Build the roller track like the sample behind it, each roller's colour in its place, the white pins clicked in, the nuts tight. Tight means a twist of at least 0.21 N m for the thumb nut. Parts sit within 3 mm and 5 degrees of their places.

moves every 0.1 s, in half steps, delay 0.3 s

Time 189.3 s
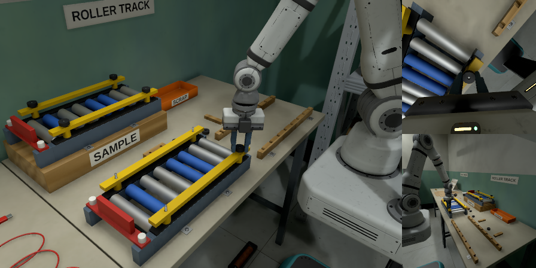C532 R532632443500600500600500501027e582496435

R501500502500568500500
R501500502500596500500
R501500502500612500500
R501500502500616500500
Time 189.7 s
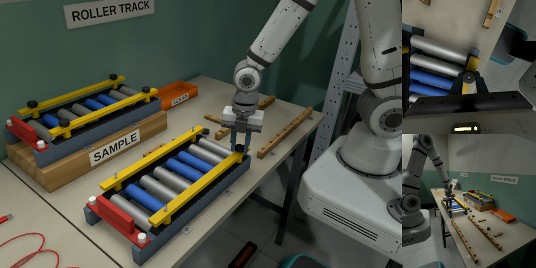C532 R532632443500600500596501471027e582496435

R501500502500616500500
R501500502500608500500
R501500502500570500500
R501500502500530500500
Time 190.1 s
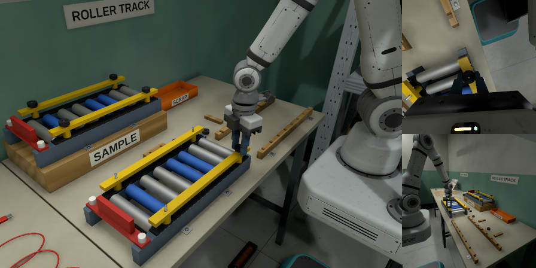C532 R532632444500600500549501413027e582496435

hold
hold
R501500502500488500510
R501500502500470500500
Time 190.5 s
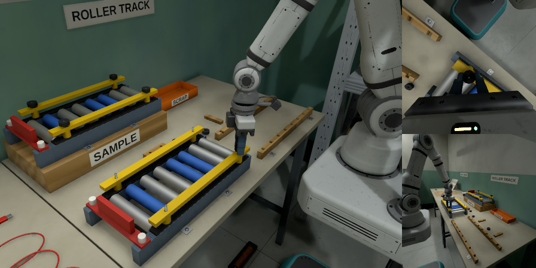C532 R532632444500600500509500400027e581496435

R501500502500436500500
R500500500500404500500
R501500497500388500500
R502500499500384500500
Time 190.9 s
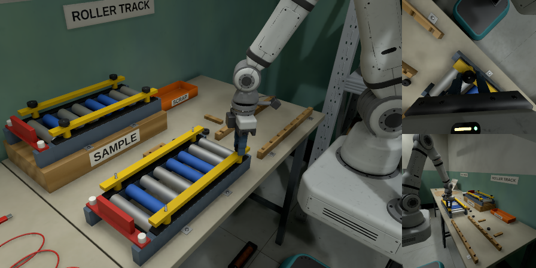C532 R532633444500600500522501402036e581496435

R500500500500384500500
R500500500500384500500
R500500500500384500500
R500500500500384500500
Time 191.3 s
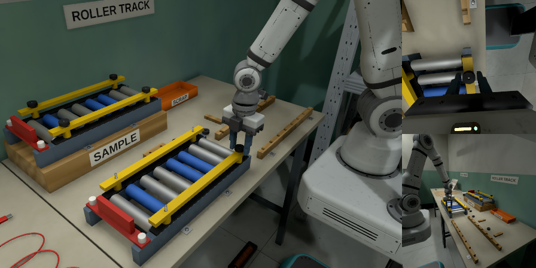C532 R532633444500600501584501445037e582496435

R500500500500384500500
R500500500500384500500
R500500500500384500500
R500498500500384500500
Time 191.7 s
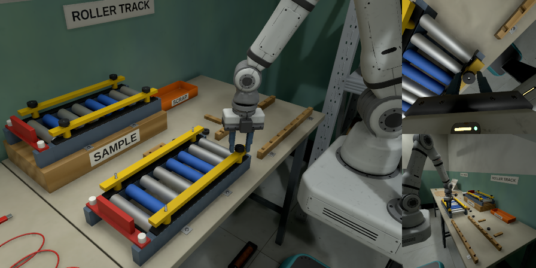C532 R532633444499600500597501522037e582496435

R500498500500384500500
R500500500500384500500
R500500500500384500500
R500500500500382500500
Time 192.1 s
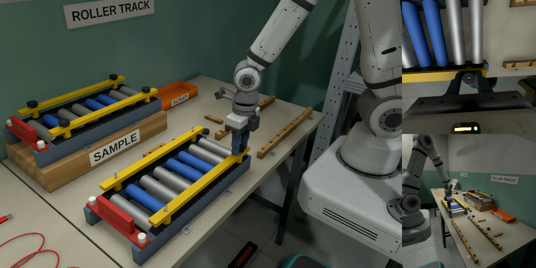C532 R532633444499600500551500586037e582496435

R500500500500382500500
R500500500500384500500
R500500500500384500500
R500500500500384500500
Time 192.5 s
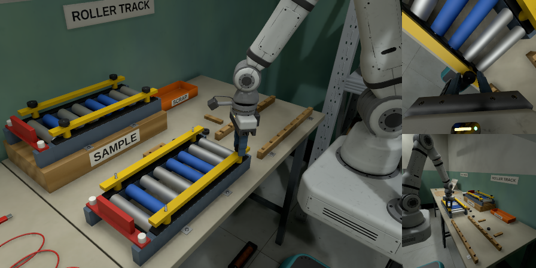C532 R532633444500600500473500596037e581496435

R501500502501384502500
R500500500501384502500
R500498500500384500500
R500498500500384500500
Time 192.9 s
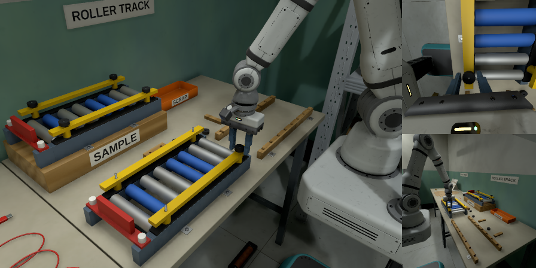C532 R532633444500600500412500547037e581496435

R500500500500384500500
R502500499500384500500
R500500500500384500500
R500500500500392500500
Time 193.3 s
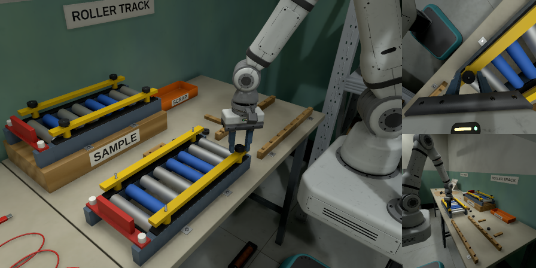C532 R532633444500600500405500468037e581496435

R500500500500428500500
hold
hold
hold
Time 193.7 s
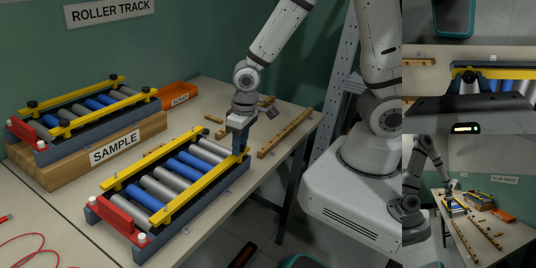C532 R532633444500600500453500412037e581496435

R500500500500516500482
R500500500500534500500
R500500500500568500500
R500500500500596500500
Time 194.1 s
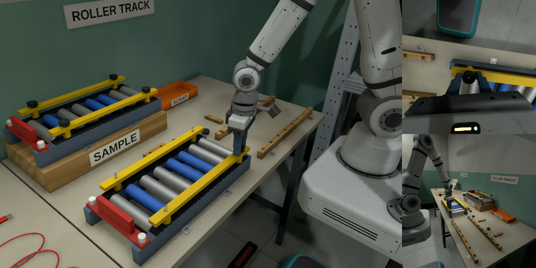C532 R532633444500600500458500409037e581496435

R500500500500612500500
R500500500500616500500
R500500500500616500500
R500500500500616500500
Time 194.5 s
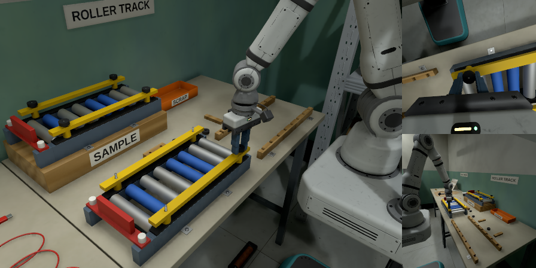C532 R532633444500600500419500442027e581496435

R500500500500616500500
R500500500500616500500
R500500500500616500500
R500500500502616499500
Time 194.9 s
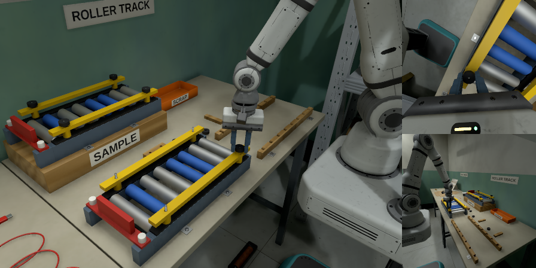C532 R532633444500600500402500518027e581496435

R500500500502616499500
R500500500500616500500
R500500500500616500500
R500500500500610500500
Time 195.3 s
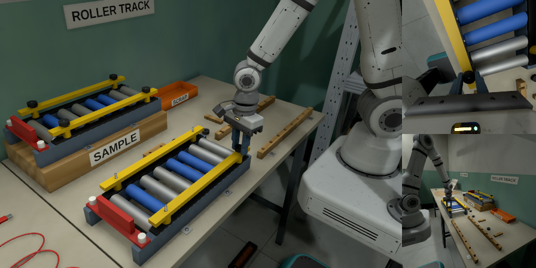C532 R532633444499600500445500584027e581496435

R498500501500586500500
R498500501500558500500
R498500501500542500500
R498500501500540500500
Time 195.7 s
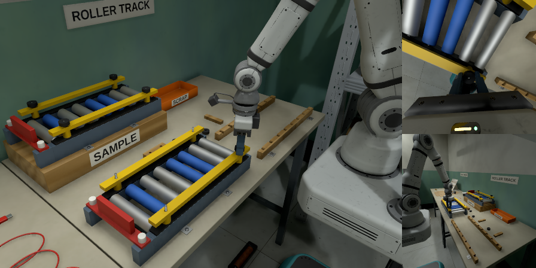C532 R532633444499600500519500598027e581496435

R498500501500538500500
R498500501499542498500
R498500501499568498500
R498500501500596500500
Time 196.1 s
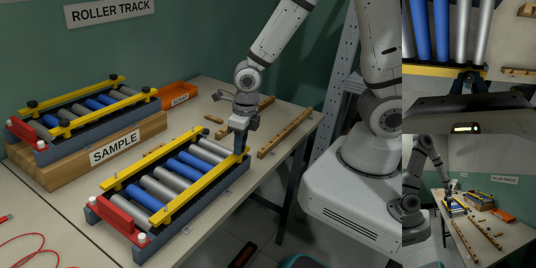C532 R532633444499600500549500587027e581496435

R498500501500612500500
R498500501500616500500
R498500501500616500500
R498500501500616500500
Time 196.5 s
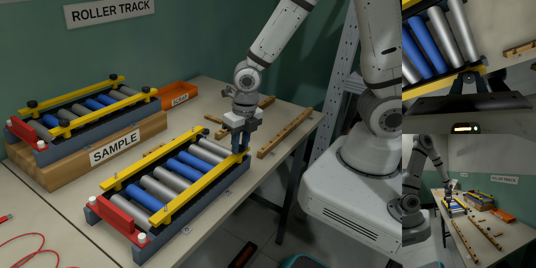C532 R532633444500600500586500552027e581496435

R501500502500616500500
R501500502500616500500
R501500502500616500500
R501500502500616500500
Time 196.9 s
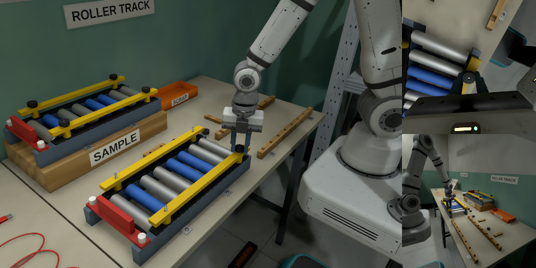C532 R532633443500600500597500474027e581496435

R501500502500616500500
R501500502500610500500
R501500502500572500500
R500500500500530500500
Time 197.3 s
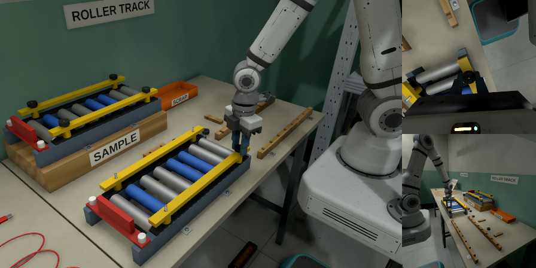C532 R532633444500600500548500412027e581496435

hold
hold
R500500500500488500510
R500500500500472500500
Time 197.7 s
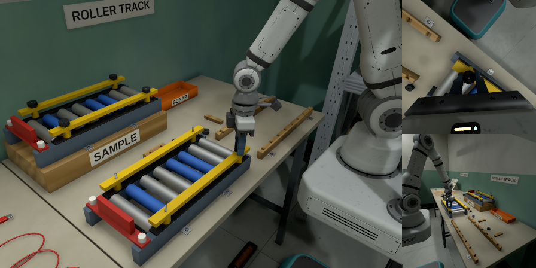C532 R532633444500600500508500400027e581496435

R500500500500438500500
R500500500500406500500
R500500500500388500500
R500500500500384500500
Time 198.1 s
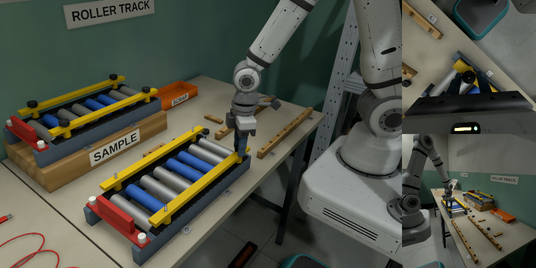C532 R532633444500600500520500402037e581496435

R502500499500384500500
R502500499500384500500
R500500500500384500500
R500500500500384500500
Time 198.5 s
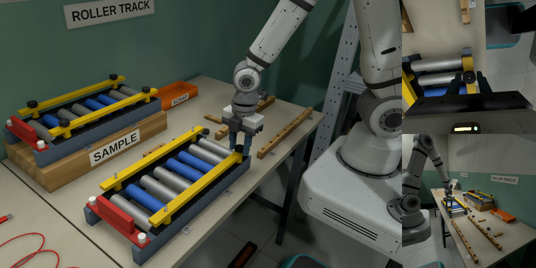C532 R531633444500600501583501444037e581496435

R500500500500384500500
R501498502500384500500
R500498500500384500500
R500500500500384500500
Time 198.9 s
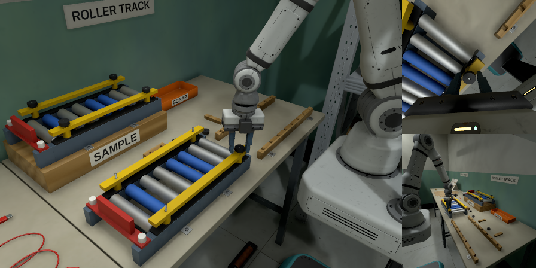C532 R532633444499600500598500521037e581496435

R500500500500382500500
R500500500500384500500
R500500500500384500500
R500500500500384500500
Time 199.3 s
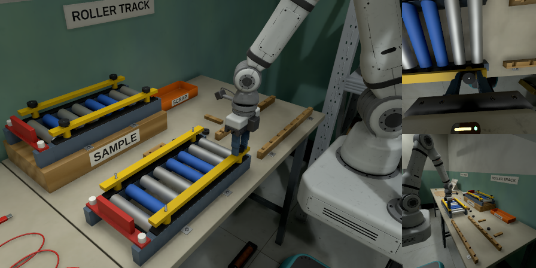C532 R532633444499600500552500585037e581496435

R500500500500384500500
R500498500500384500500
R500500500500384500500
R500500500500384500500
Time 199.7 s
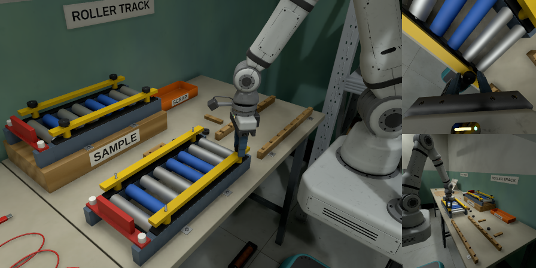C532 R532633444500600500475500597037e581496435

R501500502501384502500
R500498500501384502500
R502500499500384500500
R500500500500382500500
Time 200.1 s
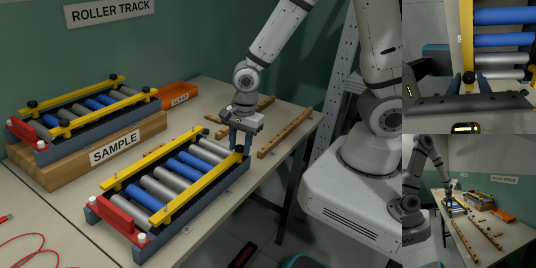C532 R532633444500600500413500549037e581496435

R500500500500384500500
R500498500500384500500
R500500500500384500500
R500500500500390500500
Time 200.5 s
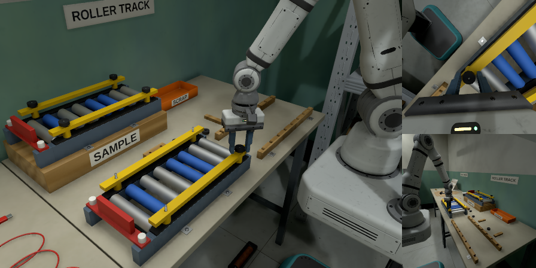C532 R532633444500600500405500470037e581496435

R500500500500428500500
hold
hold
hold
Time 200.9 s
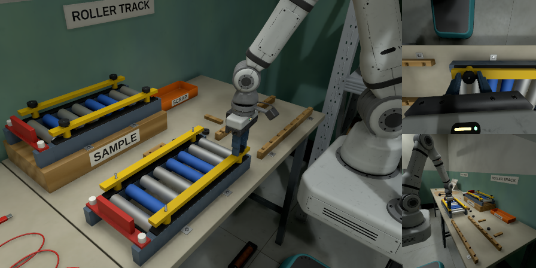C532 R532633444500600500452500412037e581496435

R500500500500516500483
R500500500500534500500
R500500500500568500500
R500500500500596500500
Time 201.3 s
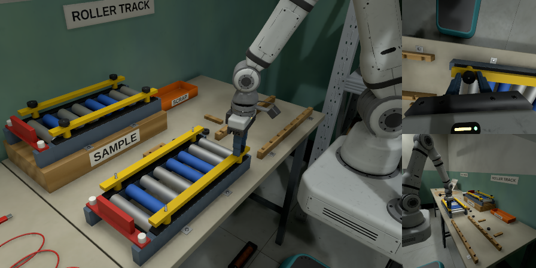C532 R532633444500600500457500410037e581496435

R500500500500612500500
R500500500500616500500
R500500500500616500500
R500500500500616500500
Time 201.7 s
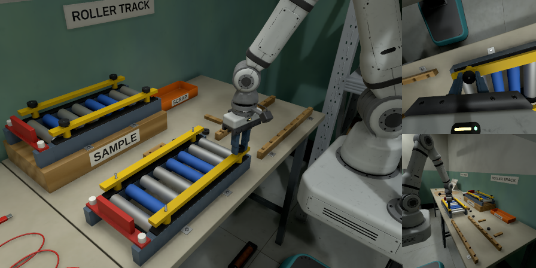C532 R532633444500600500418500443028e581496435

R500500500500616500500
R500500500500616500500
R500500500500616500500
R500500500500616500500
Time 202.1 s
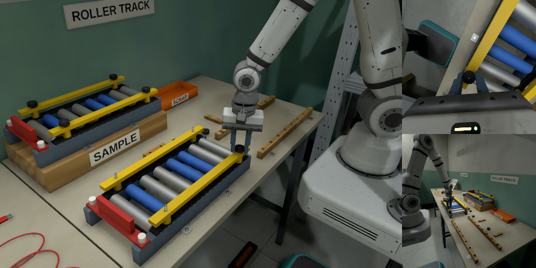C532 R532633444500600500402500520028e581496435

R500500500500616500500
R500500500500616500500
R500500500500616500500
R498500501500616500500
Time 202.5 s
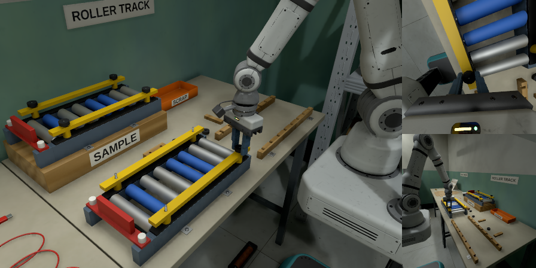C532 R532633444499600500447500585028e581496435

R498500501500616500500
R498500501499616498500
R498500501499616498500
R498500501500616500500
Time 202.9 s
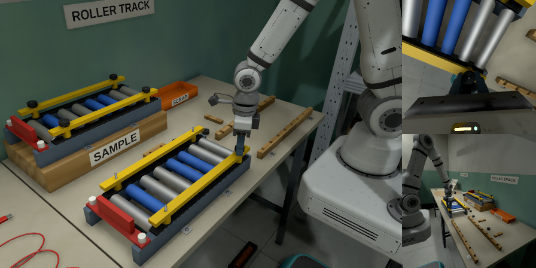C532 R532633444499600500524500597028e581496435

R498500501500616500500
R498500501500610500500
R498500501500586500500
R498500501500558500500
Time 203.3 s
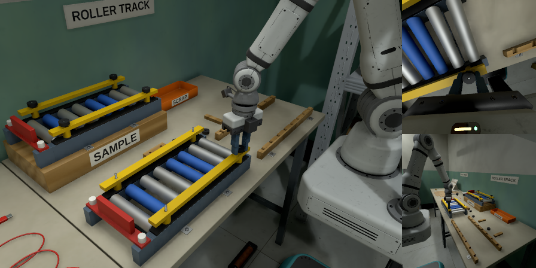C532 R532633444500600500587500550028e581496435

R501500502502542499490
R501500502502538499500
R501500502500538500500
R500500500500544500500
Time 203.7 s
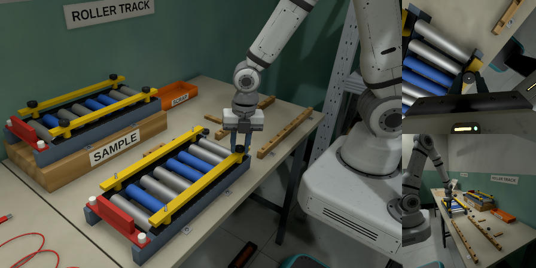C532 R532633443500600500600500498028e581496435

R500500500500568500500
R501500502500596500500
R501500502500612500500
R501500502500616500500
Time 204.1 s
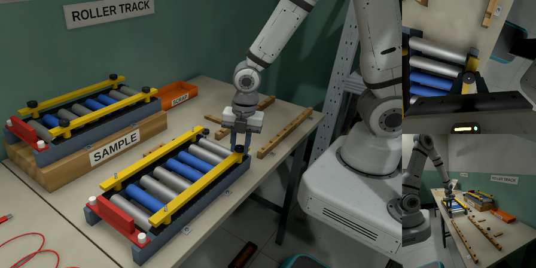C532 R532633444500600500595500468028e581496435

R500500500500616500500
R500500500502608499500
R500500500500570500500
R500500500500530500500
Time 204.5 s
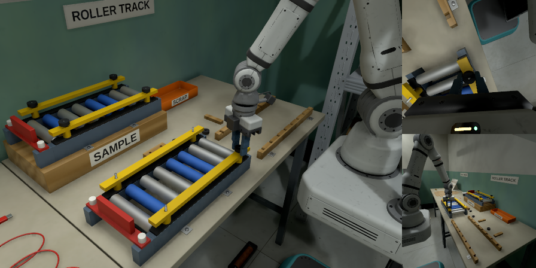C532 R532633444499600500546500411028e581496435

hold
hold
R500500500500488500510
R500500500500472500500
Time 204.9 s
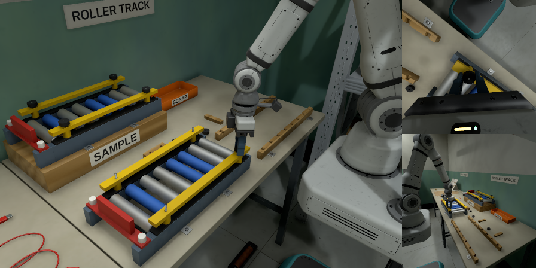C532 R532633444499600500506500400028e581496435

R500500500500436500500
R500500500500404500500
R500500500500386500500
R500500500500384500500
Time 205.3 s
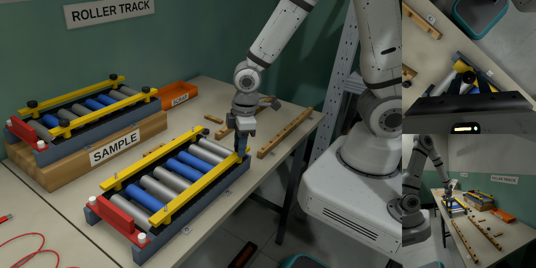C532 R532633444499600500519500402038e581496435

R500500500500384500500
R500500500500382500500
R500500500500382500500
R500500500500382500500
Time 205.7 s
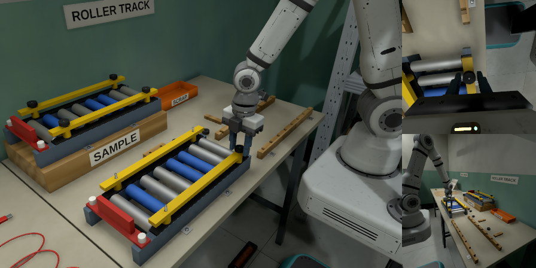C532 R532633444499600500582501443038e581496435

R500500500500384500500
R500500500500384500500
R500500500500382500500
R501500502500382500500
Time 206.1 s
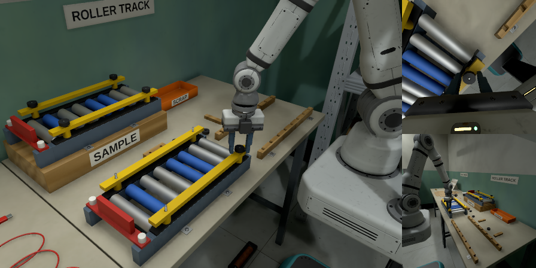C532 R532633444500600500598500521038e581496435

R500500500500382500500
R502500499500382500500
R500500500500382500500
R500500500500382500500
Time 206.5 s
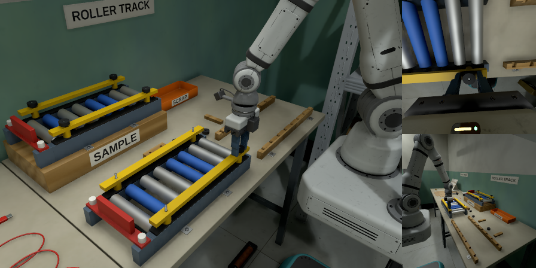C532 R532633444500600500551500586038e581496435

R500498500500384500500
R500500500500384500500
R500500500500382500500
R500500500500390500500
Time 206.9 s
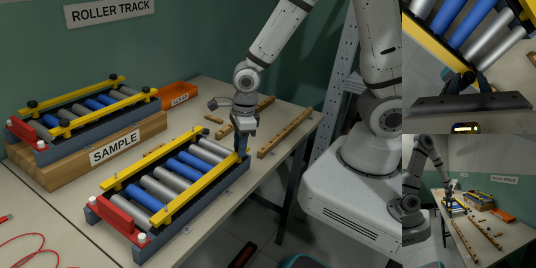C532 R532633444500600500472500596038e581497435

R500498500500428500500
R500498500500470500500
R500500500
hold
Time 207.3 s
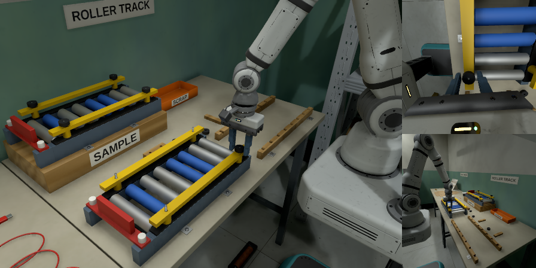C532 R532633444500600500413500550038e581497435

hold
R502500499500516500482
R502500499500536500500
R500500500500568500500
